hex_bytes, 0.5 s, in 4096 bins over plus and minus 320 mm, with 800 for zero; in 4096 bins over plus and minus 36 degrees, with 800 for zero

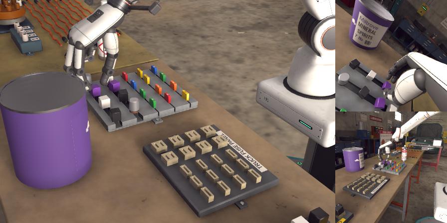R -180 489 955, -4 100 -2, -85 -4 -53, 27, tips 21 42 176, 33 91 178, 9 91 178, -14 57 93, -31 56 84. Base. Camera 532, 1 52 85, 100 -2 0

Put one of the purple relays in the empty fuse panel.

8057FD843800800800F717FE82B7FC8017DE8018007CF7FC800800800800800800800800800
